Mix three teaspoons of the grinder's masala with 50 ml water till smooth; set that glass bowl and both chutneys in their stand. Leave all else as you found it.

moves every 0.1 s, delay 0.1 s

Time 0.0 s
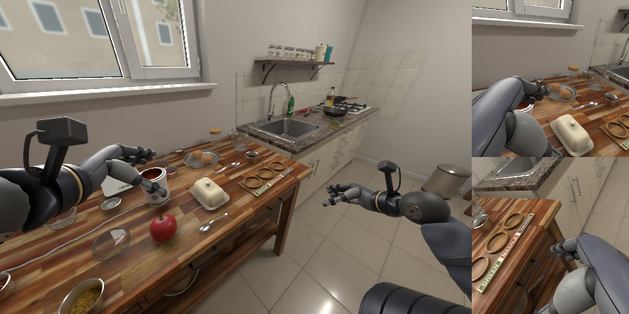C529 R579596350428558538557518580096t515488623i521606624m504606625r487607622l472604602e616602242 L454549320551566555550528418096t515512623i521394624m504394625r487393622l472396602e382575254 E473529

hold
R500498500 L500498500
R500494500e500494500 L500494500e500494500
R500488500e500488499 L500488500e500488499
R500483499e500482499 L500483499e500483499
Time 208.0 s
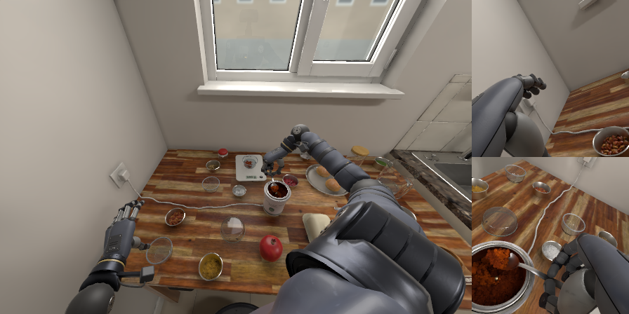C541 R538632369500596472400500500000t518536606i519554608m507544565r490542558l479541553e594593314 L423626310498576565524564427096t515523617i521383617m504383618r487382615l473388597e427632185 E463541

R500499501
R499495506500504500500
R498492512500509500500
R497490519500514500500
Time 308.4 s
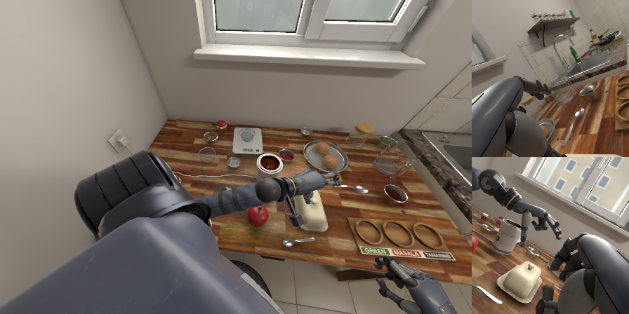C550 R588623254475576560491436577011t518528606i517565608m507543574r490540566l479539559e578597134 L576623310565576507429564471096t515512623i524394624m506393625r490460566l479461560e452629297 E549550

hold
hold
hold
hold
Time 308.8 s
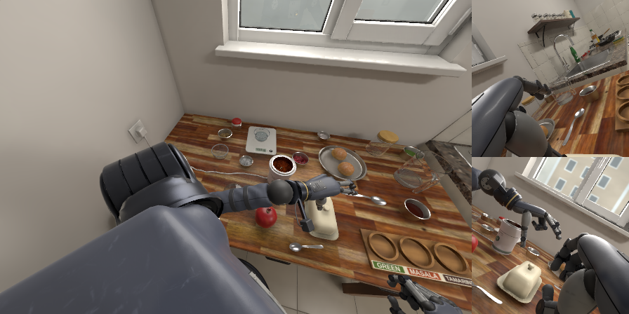C550 R590623248479576562496436577011t518528606i517565608m507543574r490540566l479539559e571597129 L582623305565576502427564476096t515512623i524394624m506393625r490460566l479461560e457629300 E553551

hold
hold
hold
hold
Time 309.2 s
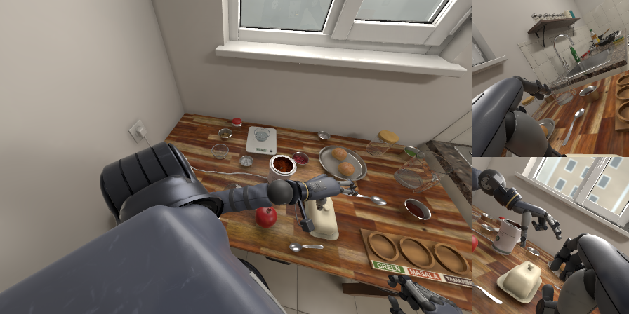C550 R590623248479576562496436577011t518528606i517565608m507543574r490540566l479539559e571597129 L582623305565576502427564476096t515512623i524394624m506393625r490460566l479461560e457629301 E554551

hold
hold
hold
hold
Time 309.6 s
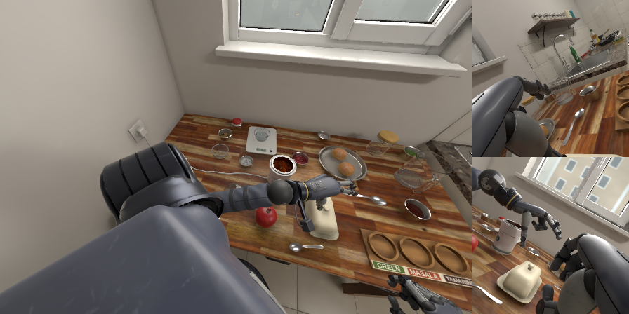C550 R590623248479576562496436577011t518528606i517565608m507543574r490540566l479539559e571597129 L582623305565576502427564476096t515512623i524394624m506393625r490460566l479461560e457629301 E554551

hold
hold
hold
hold
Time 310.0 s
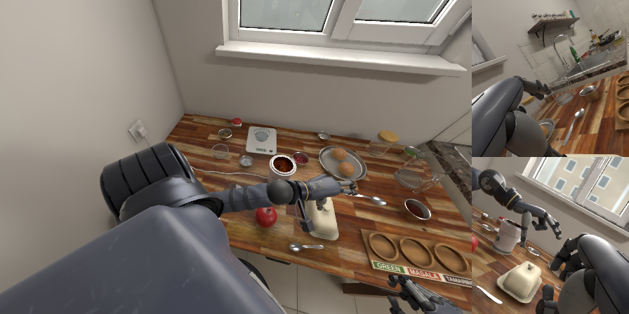C550 R590623248479576562496436577011t518528606i517565608m507543574r490540566l479539559e571597129 L582623305565576502427564476096t515512623i524394624m506393625r490460566l479461560e457629301 E554551

hold
hold
hold
L495497510498497501500
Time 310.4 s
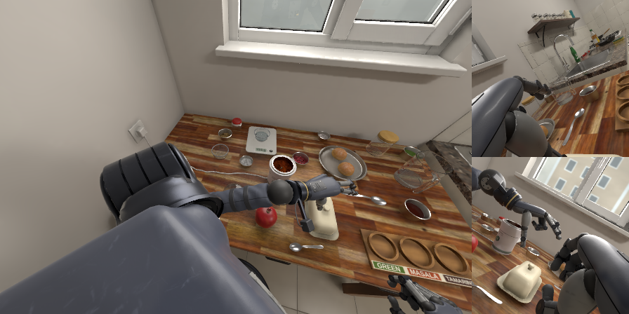C550 R590623248479576562496436577011t518528606i517565608m507543574r490540566l479539559e571597129 L582623305565576502427564476096t515512623i524394624m506393625r490460566l479461560e457629301 E554551

L490494522497493501500
L484491534495489501500
L480489543493486502500
L479488546493484503500
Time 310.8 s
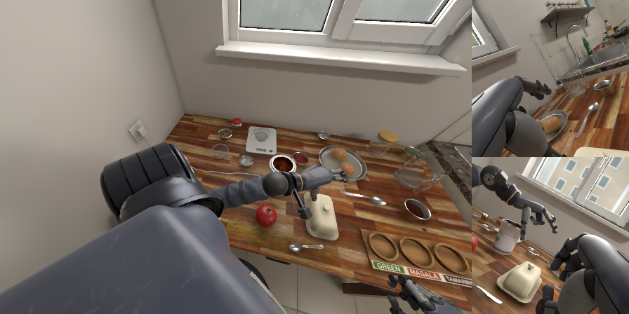C550 R590623248479576562496436577011t518528606i517565608m507543574r490540566l479539559e571597129 L576620316563577505429561463096t515512623i524394624m506393625r490460566l479461560e455628301 E554551

L479489547493484503500
L479490547493484503500
L479492548493484503500
L479494549493484503500
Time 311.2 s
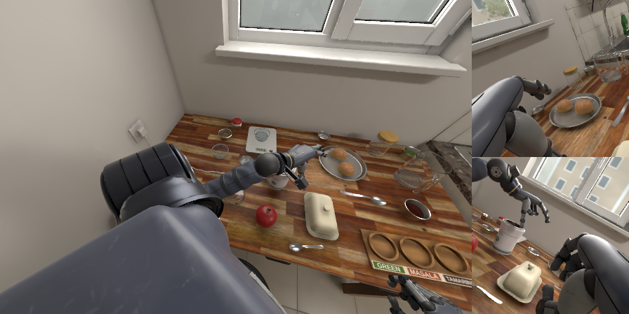C550 R590623248479576562496436577011t518528606i517565608m507543574r490540566l479539559e571597129 L568616334559580510437554444096t515512623i524394624m506393625r490460566l479461560e454628302 E554551

L478496549492484503500
L478498549492483503500e505496513
L478499549493483503500e506496513
L478500549493484503500
